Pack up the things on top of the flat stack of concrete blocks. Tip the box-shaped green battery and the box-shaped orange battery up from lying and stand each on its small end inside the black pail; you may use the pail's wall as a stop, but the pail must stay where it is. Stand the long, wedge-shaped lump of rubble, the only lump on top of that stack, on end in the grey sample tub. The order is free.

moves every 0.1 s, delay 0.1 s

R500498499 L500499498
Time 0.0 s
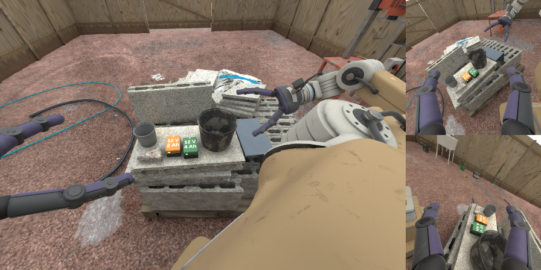C545 R535572346405528488478462590126t500426646i500574647e613552296 L458543285543538582580526446126t500575646i500426647e386541205

R500501499 L500502498
R500509498e502496498 L500509499e500509501
R500517498e503497496 L500516499e499517501
R500520498e502502497 L500520499e499520502
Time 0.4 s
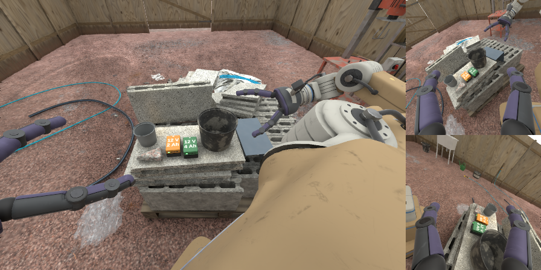C545 R535574346405528488477462590126t500426646i500574647e614550296 L458544285543538582580526446126t500575646i500426647e386540205

R500515499e501505498 L500516498e499516502
R501508499e500501498 L501509498
Re500499499
hold
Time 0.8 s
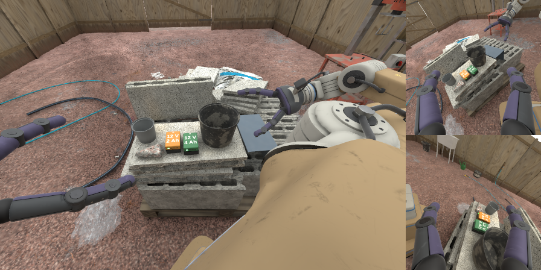C545 R536572345405528488477463590126t500426646i500574647e615543294 L459543284543538582580526446126t500575646i500426647e386540205

R500499498
hold
Rt500502500i500498500
R496501500500500499500t500512500i500488500
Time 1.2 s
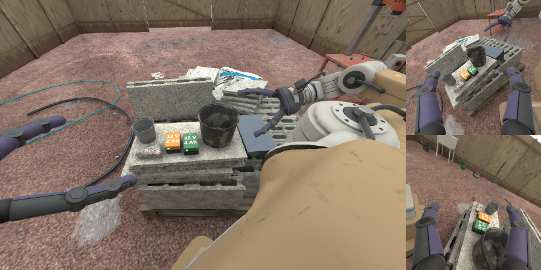C545 R536572345405528488478462590126t500426646i500574647e615543294 L459543284543538582580526446126t500575646i500426647e386540205

R491505502499500498500
R481512505498501495500t500511500i500489500
R471520508498501493500t500502500i500499500
R462526512497501490500t500505502i500488502
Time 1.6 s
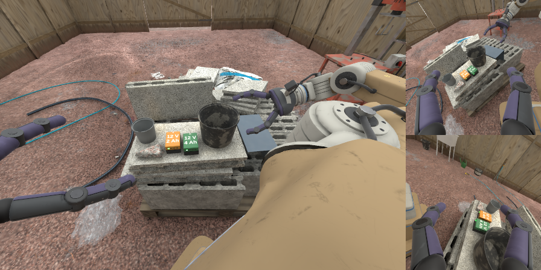C545 R531576347406532488476465591106t500439646i500561647e614544297 L459543284543538582580526446126t500575646i500426647e386540205

R455531515497502489500t500499500i500497500
R451533515496502488500t500501499
R450534515497503487500t500501498
R451534516497503487500t500508500i500489500
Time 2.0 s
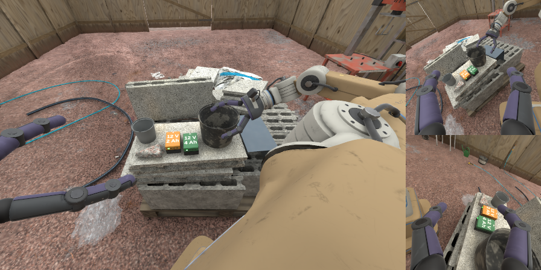C545 R512590354412545486473474593101t500439647i500557647e609547313 L459543284543538582580526446126t500575646i500426647e386540205

R451534516497504487500t500500499i500501499
R451534516497504487500t500499500
R450534516497504487500t500497500
R450535516498504488500
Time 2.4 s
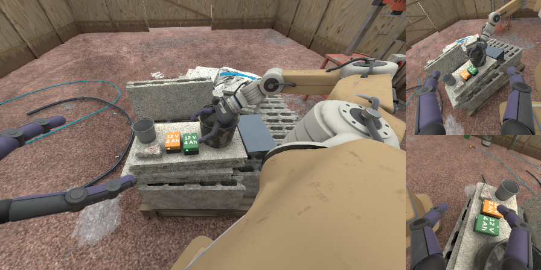C545 R492605361420559487473484595098t500441646i500556647e595544335 L459543284543538582580526446126t500575646i500426647e386540205

R451535516498505488500
R451534516498505487500
R451534516498505487500
R450534516499505488500
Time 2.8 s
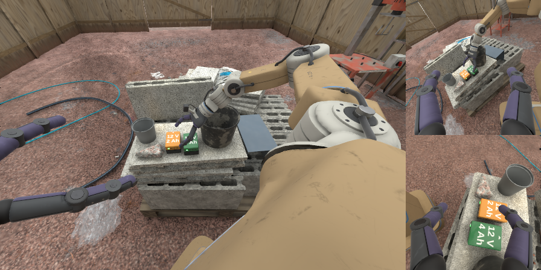C545 R473620368431572488476493597100t500441646i500558646e569542351 L459543284543538582580526446126t500575646i500426647e387539205

R450534515499505489500e425518508
R454531513500504490500e430524500
R460528510500504491500e436526493
R470521507500503493500e448522489 L501498498
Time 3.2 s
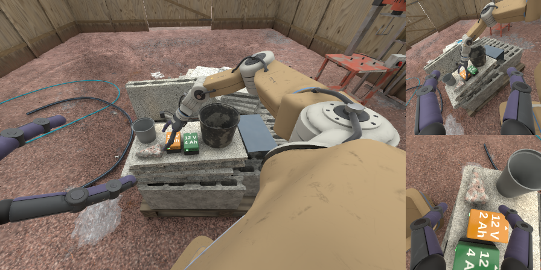C545 R454634374442581489480499598100t500441646i500558646e541547356 L459543284543538582580526446126t500575646i500426647e387539205

R480514503500503496500e464517490
R490507500e481511494
hold
hold
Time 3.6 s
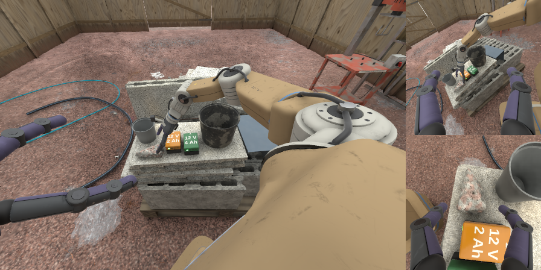C545 R447640376446584490483500598100t500441646i500558646e526554353 L459543284543538582580526446126t500575646i500426647e387539205

hold
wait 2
R501497498
R501496498
hold
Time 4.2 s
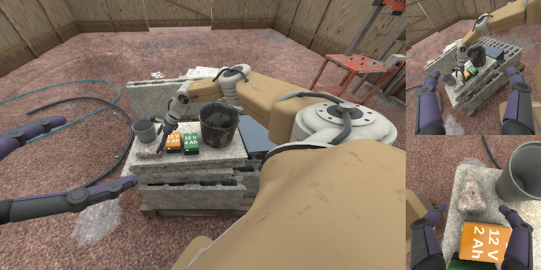C545 R447640376446584491483500599100t500441646i500558646e526554353 L459543284543538582580526446126t500575646i500426647e387539205

hold
R500499498
R499501498500498501500
R498504497499497502500
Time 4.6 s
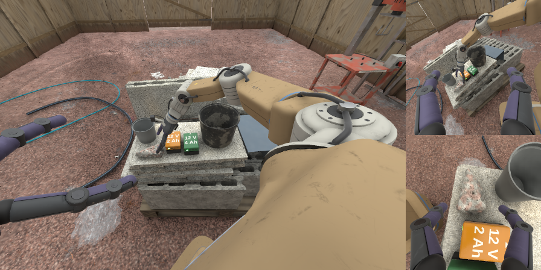C545 R447640376446584491483500599100t500441646i500558646e526554353 L459543284543538582580526446126t500575646i500426647e387539205

R497508497499497502500
R496512497500498503500
R497517497500498502500
R498520498500499502500t500507500i500494500
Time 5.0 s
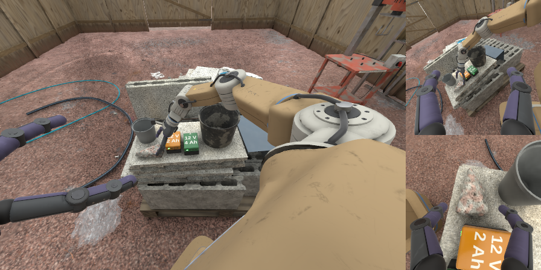C545 R445645376444582488479500598100t500441646i500558646e524558351 L459543284543538582580526446126t500575646i500426647e387539205

R498519497
R499517497
R500511498i500494500
R500507498i500494500
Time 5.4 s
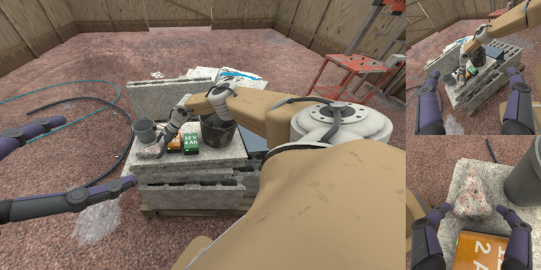C545 R444653375443581487478500598088t500448646i500552646e519564348 L459543284543538582580526446126t500575646i500426647e387539205

Ri500494500
Rt500502500i500494500
Rt500504500i500494500
Rt500504500i500495500
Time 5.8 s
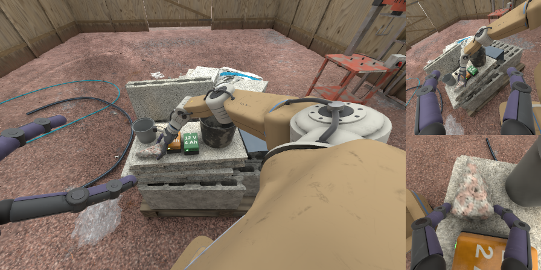C545 R444654375443581487478500598080t500449646i500546646e517566346 L459543284543538582580526446126t500575646i500426647e387539205

Rt500504500i500495500
Rt500503500i500495500
R501498498t500504500i500499500
Rt500504500i500491500
R501498499t500515499i500476496
Rt500525496i500462490
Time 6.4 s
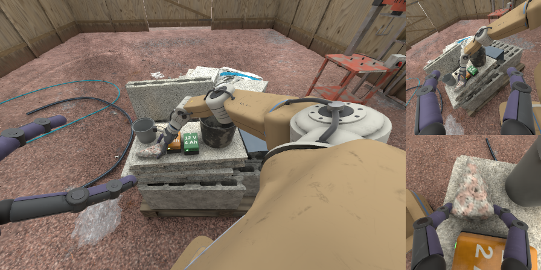C545 R444654375443581487478500598072t500453646i500541646e517566346 L459543284543538582580526446126t500575646i500426647e387539205

Rt500528495i500460488
R501496498501499500500t500530494i500459487
R501492498502499501500
R501485498504497502500
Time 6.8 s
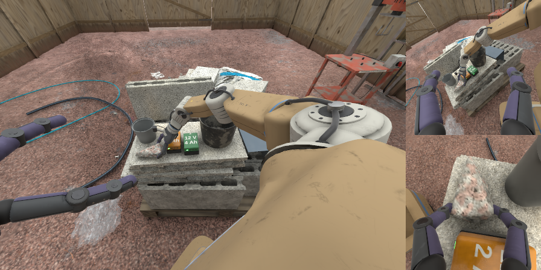C545 R444654375443581487478500597068t500455646i500539646e517566346 L459543284543538582580526446126t500575646i500426647e387539205

R501477498507495503500
R499470499511492504500
R496465500516489506500
R493465500521486506500
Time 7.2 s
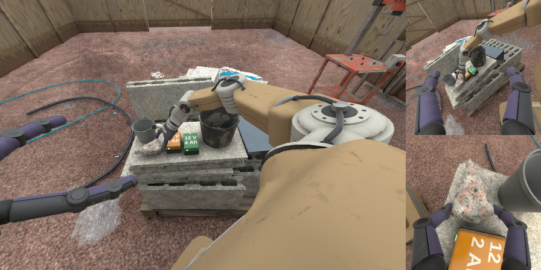C545 R444645376440580492470487594068t500455646i500539646e525561351 L459543284543538582580526446126t500575646i500426647e387539205

R491466501526484506500e513479508
R489467503530483504500e508479505
R487466506533482503500e501481504
R486466510534482500500e495482502
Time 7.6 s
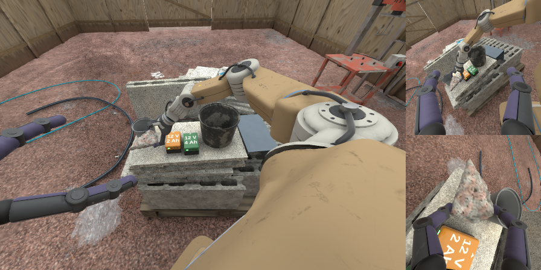C545 R440632377435576508453451573068t500455646i500539646e531552354 L459543284543538582580526446126t500575646i500426647e387539205

R486465514535483498500e490481501
R486464517534485495500e487479499
R485463519534486493500e481478497
R485465519534486490500
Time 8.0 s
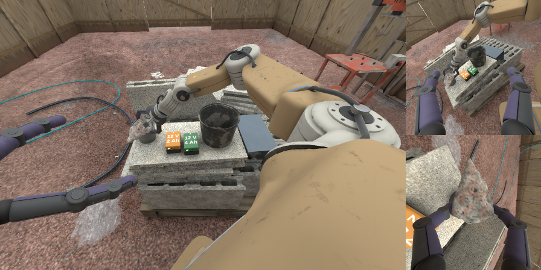C545 R434618385434570529437429530068t500455646i500539646e530543355 L459543284543538582580526446126t500575646i500426647e387539205

R485466520534487487500
R486471518534488485500
R488477514533490483500e472492490
R491484511532490481500e471498488 Le501503500
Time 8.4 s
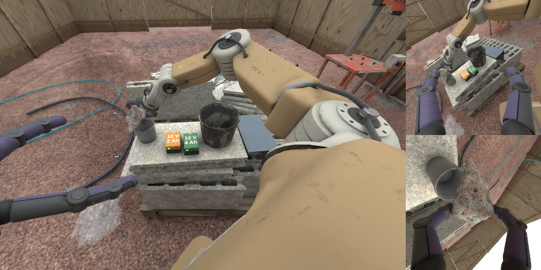C545 R428606394440564549422440484068t500455646i500539646e521535352 L459543284543538582580526446126t500575646i500426647e387539205

R492489509531491479500e470501487
R493493507528493478500e468504485
R495496504524495479500e471509485
R496497502518496483500
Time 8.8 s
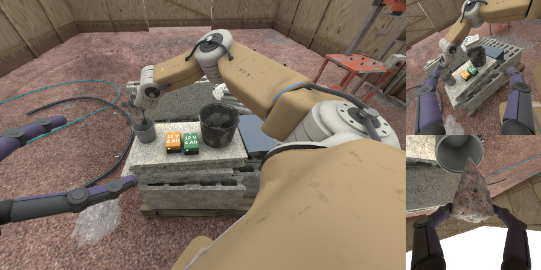C545 R425603398452556567413478456068t500455646i500539646e510535348 L459543284543538582580526446126t500575646i500426647e387540205

R498499501513498488500
R499496501508499493500
R501498500
hold
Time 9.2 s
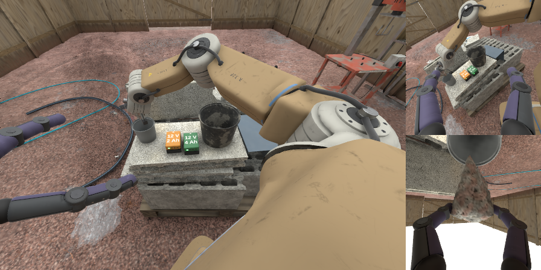C545 R424602400458551575413500451068t500455646i500539646e503535344 L460542284543538582580526446126t500575646i500426647e388539205

hold
hold
R501502499
R501507499500501500500
R501514498501501500500
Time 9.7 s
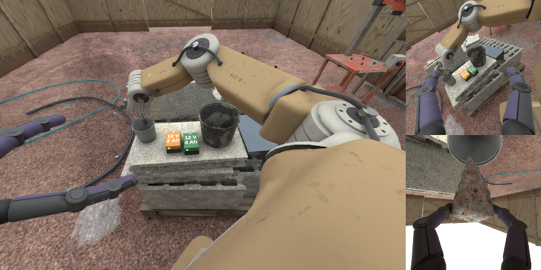C545 R424602400458551575413500451068t500455646i500539646e502536343 L460542284543538582580526446126t500575646i500426647e388539205

R501519497e497520498
R502525497501500501500
R503529498501500501500
R502529496502500502500
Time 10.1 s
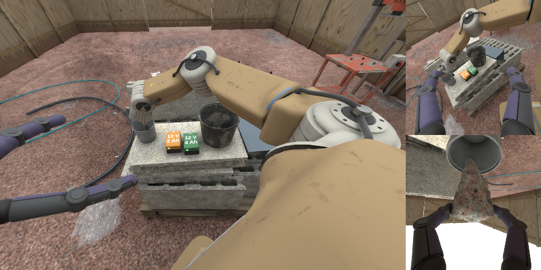C545 R424611400458551575412500452068t500455646i500539646e502543343 L459543284543538582580526446126t500575646i500426647e388539205

R503526494503500502500
R505523493504500502500e500525495
R505521492505500503500
R505518492505500503500
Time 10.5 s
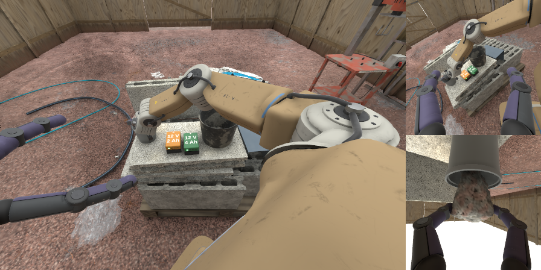C545 R425623398457547577412500452068t500455646i500539646e501552341 L459543284543538582580526446126t500575646i500426647e388539205

R504516492505499503500
R503511493505499503500
R503508495504500502500
R503504496503500501500e500512496
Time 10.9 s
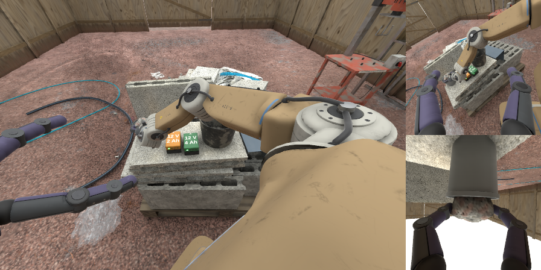C545 R426630395455540580413500451068t500455646i500539646e501559339 L459543284543538582580526446126t500575646i500426647e388539205

R502501497e502509498
hold
hold
hold
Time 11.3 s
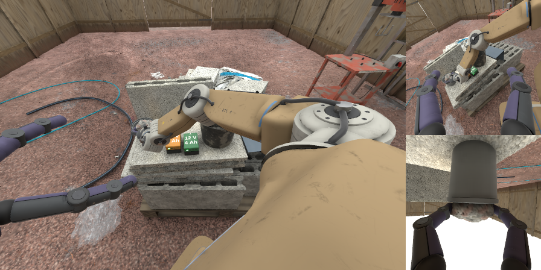C545 R427632395455537581413500451068t500455646i500539646e501562338 L459543284543538582580526446126t500575646i500426647e387539205

R501498500500500501500t500522497i500468492
Rt500508500i500488499
Rt500499500i500501500
Rt500497500i500503500
Rt500495500i500504500
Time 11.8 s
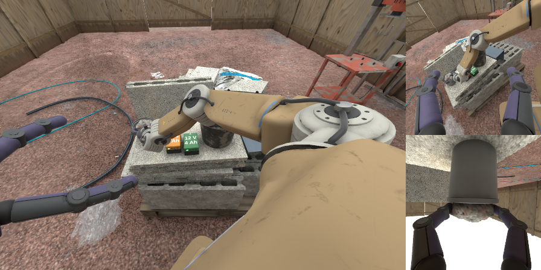C545 R427632395455537581413499451070t500454646i500541647e501563338 L459543284543538582580526446126t500575646i500426647e387540205

R501497499t500486500i500516500
R502495497t500489500i500515500
R504492494t500495500i500511500
R507488490
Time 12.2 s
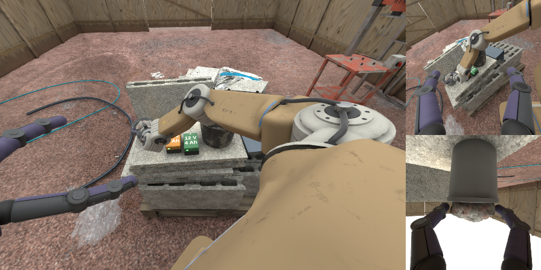C545 R427632395455537581413499451094t500442646i500553647e502562339 L459543284543538582580526446126t500575646i500426647e387540205

R509486487499501501500t500502500
R514484485497504506500
R519485483494507510500
R524489484490511516500
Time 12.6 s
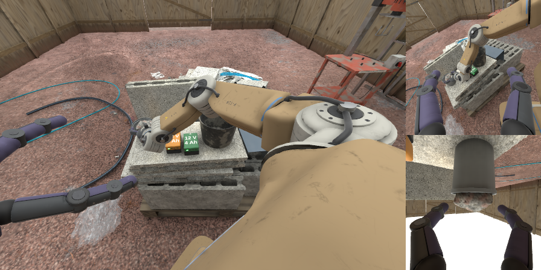C545 R431627390455537581412496453096t500443646i500556647e506558343 L459543284543538582580526446126t500575646i500426647e387540205

R525494487488513520500
R517498492491509515500e522514507
R507498496e516518502
R501498499500501501500e513519499
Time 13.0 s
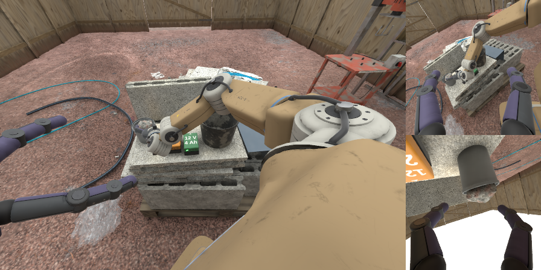C545 R439624385459539582410470469096t500443646i500556647e516560348 L459543284543538582580526446126t500575646i500426647e387540205

R500498499e511519497
Re510520495
Re509521493
Re508523491
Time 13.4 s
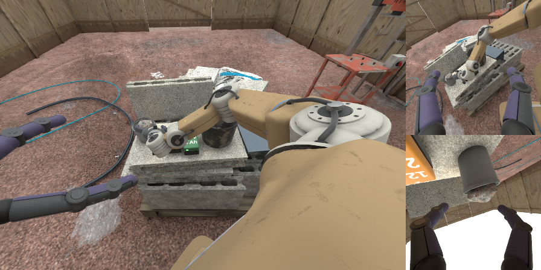C545 R439624385459540582410469470096t500443646i500556647e522568347 L459543284543538582580526446126t500575646i500426647e387539205

Re507523490
Re505524488
Re504525485
Re503526483
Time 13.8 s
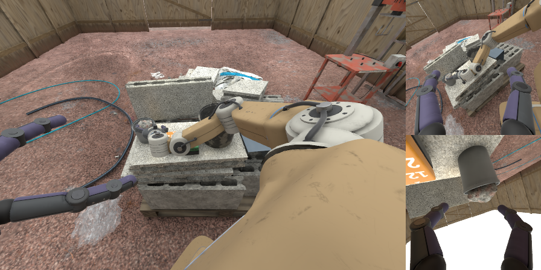C545 R439624385459540582410469470096t500443646i500556647e525577344 L459543284543538582580526446126t500575646i500426647e387539205

Re502527480
Re501527478
Re500526475
Re498526473
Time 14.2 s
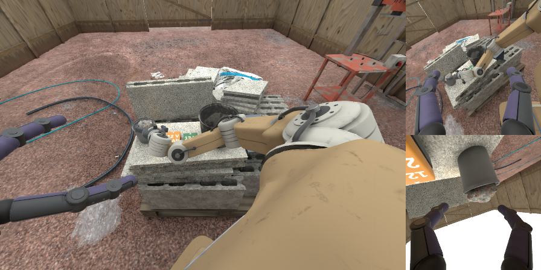C545 R439624385459540582410469470096t500443646i500556647e527587336 L459543284543538582580526446126t500575646i500426647e387539205

Re496524471
Re495523468
Re492521466
R505498498499502503500t500504500i500495500e493519466
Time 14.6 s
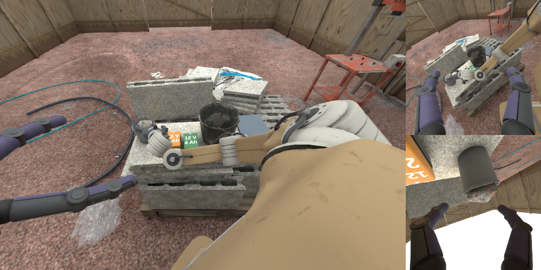C545 R439624385459539582410469470096t500443646i500556647e526597325 L459543284543538582580526446126t500575646i500426647e387539205

R516498494493509514500e501516472
R527498490487516524500t500504500
R531498488484520529500t500503500i500496500
R528498489485520528500i500497500
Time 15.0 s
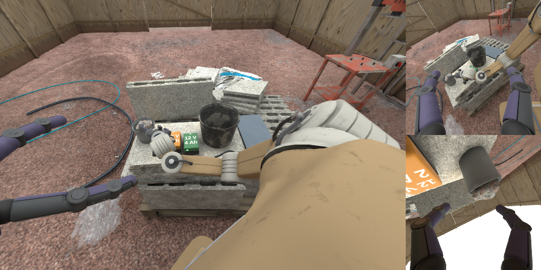C545 R445624383461540583414451484089t500447646i500552647e527605313 L459543284543538582580526446126t500575646i500426647e387540205

R525499489485521529500t500502500
R522498491486521529500t500499500i500498500
R518497492487521529500t500506501i500488500
R515496493487521530500t500501500i500498500
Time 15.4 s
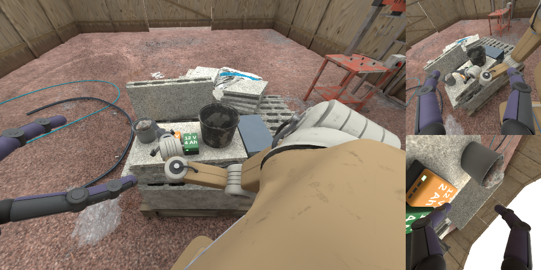C545 R456624379468544584441421519084t500449646i500549647e529608304 L459543284543538582580526446126t500575646i500426647e387540205

R514496493488521530500t500501500i500501500
R514497493488522530500
R514498493489522529500
R513499493490522529500i500502500
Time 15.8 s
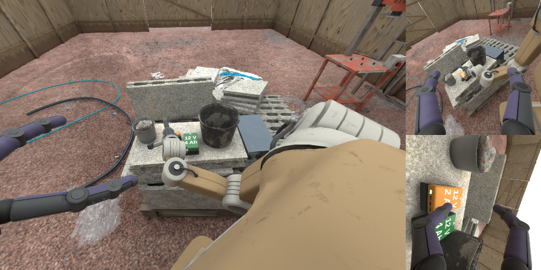C545 R462623376474546585488411545080t500450646i500547647e526610296 L459543284543538582580526446126t500575646i500426647e387540205

R514501493490522529500
R515502493490522530500
R517506492491522529500
R519510491491523530500
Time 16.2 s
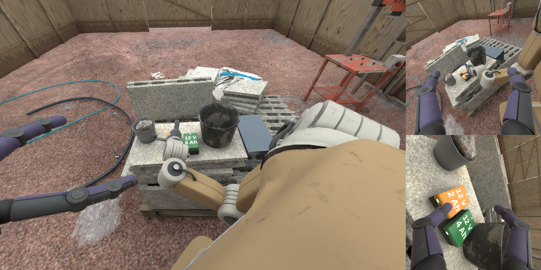C545 R468624374480549585539425553082t500450646i500549647e524610288 L459543284543538582580526446126t500575646i500426647e387540205

R521515490492523529500e506502485
R522518490492523529500e511503489
R523521489493524529500e514503489
R523520489493523528500e514502490
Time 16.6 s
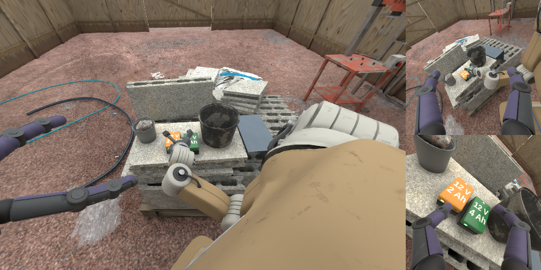C545 R476630370487552584581456540082t500450646i500549647e526611281 L459543284543538582580526446126t500575646i500426647e387540205

R521518489494520525500e512502490
R518515491496517521500e509501490
R512510494497513515500
R508506496498509510500
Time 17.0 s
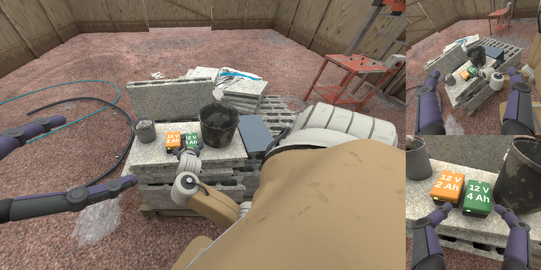C545 R484638366492555583598491516082t500450646i500549647e532612276 L459543284543538582580526446126t500575646i500426647e387540205

hold
R502500499
hold
hold
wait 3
